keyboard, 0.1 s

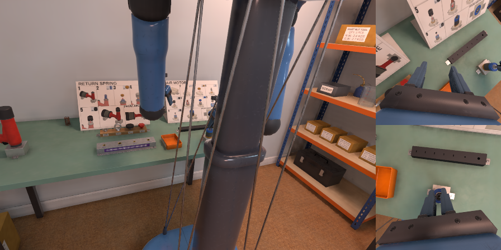R 174 498 1066, -29 89 34, 76 0 65, 16. L -100 403 1133, 22 87 45, 90 0 -44, 56. Base. Camera 603, 3 43 90, 100 -8 0

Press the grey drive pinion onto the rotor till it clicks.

R> f1 x16
